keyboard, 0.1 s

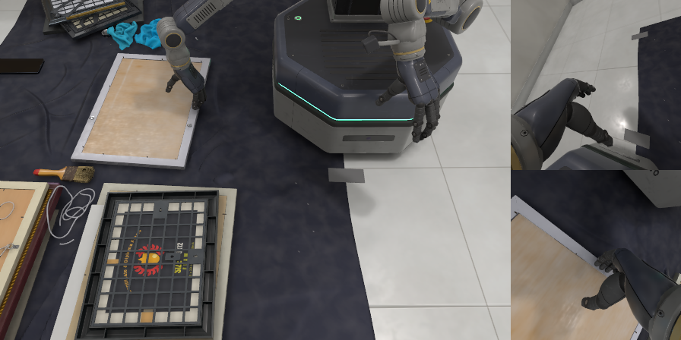R -235 930 987, -50 87 3, 86 50 -5, 73, tips 15 3 125, 21 91 125, 4 91 126, -13 91 122, -27 92 108. L 307 685 648, -13 99 2, -58 -9 81, 96, tips 15 12 123, 21 -106 124, 4 -106 125, -13 -107 122, -28 -104 102. Camera 984, -1 80 60, 100 1 0

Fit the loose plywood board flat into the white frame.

R> d1 r3 z19 thumb 0 -8 -1 index 0 5 1 middle 0 8 0 ring 0 8 0 little 1 3 -1
